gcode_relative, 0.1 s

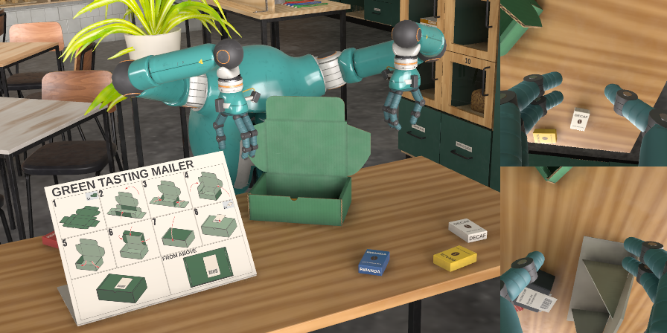R 522 -240 1026, 1 0 -100, 94 35 1, 85, tips 0 -52 145, 12 50 147, -12 50 146. L 518 240 1021, -1 0 -100, -17 98 0, 44, tips 0 31 146, 12 -30 147, -12 -30 147. Base. Camera 2192 -777 1608, -89 31 -34, 34 94 -5

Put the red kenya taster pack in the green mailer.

T1 G91 G1 X0.0 Y0.0 Z0.0 A0.0 B0.0 C0.0 S85.1
M100 (base) 2.8 0.2 -2.9
